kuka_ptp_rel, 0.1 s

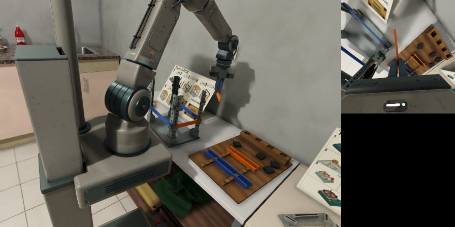R joints -24 24 -19 101 8 55 -50, 552 76 295, 2 -2 -100, 79 -61 3, 4. Torso joints 597. Base. Camera -148 -513 604, 52 71 -47, 83 -54 11

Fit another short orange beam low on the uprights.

PTP_REL {A1 -2.44, A2 0.10, A3 0.01, A4 -1.60, A5 -0.21, A6 1.67, A7 5.49}
GRIP(0.0)
